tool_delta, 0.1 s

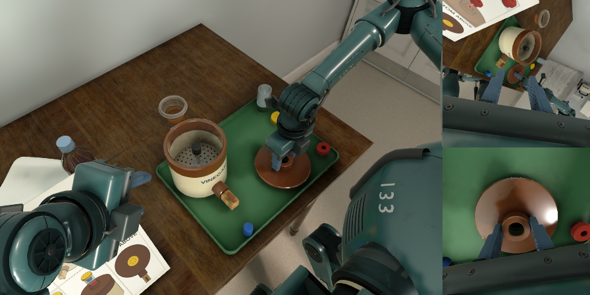R 144 668 423, 0 100 -1, 75 0 66, 46. L -129 404 200, 20 76 62, 25 -65 72, 40. Base. Camera 707, -2 82 57, 100 2 0

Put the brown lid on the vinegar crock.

R500500483500500500490 L500500500
